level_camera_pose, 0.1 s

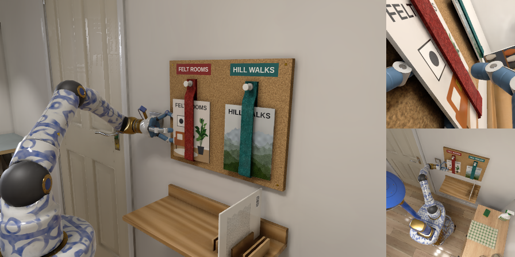R -72 236 1098, 90 -3 -43, -21 85 -49, 73, tips 0 -47 147, 30 17 146, -44 26 146. Base. Camera 554, 0 21 98, 100 0 0
R482559524590497457479585451073t500500500i500500500m500500500 B500500500

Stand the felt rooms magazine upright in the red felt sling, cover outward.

R482559525590497457479585451077t500502500i507504501m501499500
